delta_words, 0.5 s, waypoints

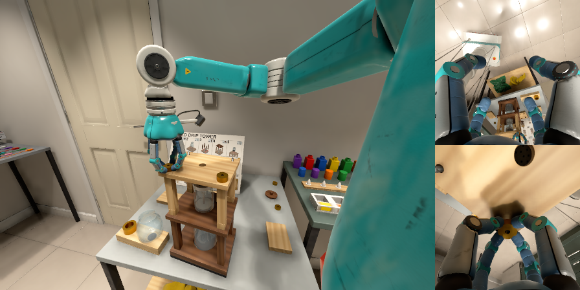R -122 170 319, -2 100 0, -30 0 -95, 18, tips 0 -16 122, 16 0 122, 0 16 122, -16 0 122. L -383 -42 -189, 0 100 0, -98 0 -18, 77, tips 0 45 123, 45 0 123, 0 -46 123, -46 0 123. Base. Head -50 20. Camera 485, 0 34 94, 100 0 0

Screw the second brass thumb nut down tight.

R right 1 cw 7 tipright 1 close 15t500530477i460500463m500459462r539500464 L right 0 open 1t500500500i500500500m500499500r500500500 B500500500
